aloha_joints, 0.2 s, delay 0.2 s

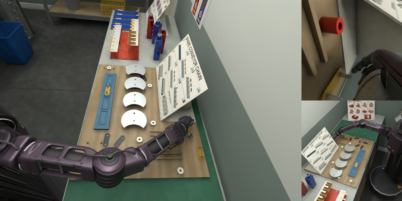R joints 94 64 -112 55 120 -19 -82, 625 -540 865, 48 -57 -67, 76 64 0, 44, tips 13 1 104, 13 78 105, 5 37 62, -9 34 55, -18 33 50. Torso joints 543. Base. Camera 177 -561 1527, 53 32 -78, 63 -77 11
[1.640, 1.126, -1.959, 0.962, 2.090, -0.334, -1.429, 0.54, 0.013, 0.001, 0.104, 0.013, 0.078, 0.105, 0.005, 0.037, 0.062, -0.009, 0.034, 0.055, -0.018, 0.033, 0.050, 0.543, 0.000, 0.000, 0.000]

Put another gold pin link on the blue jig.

[1.594, 1.118, -1.924, 0.943, 2.116, -0.324, -1.466, 0.54, 0.013, 0.001, 0.104, 0.013, 0.079, 0.105, 0.005, 0.037, 0.062, -0.009, 0.034, 0.055, -0.017, 0.033, 0.050, 0.543, 0.000, 0.000, 0.000]
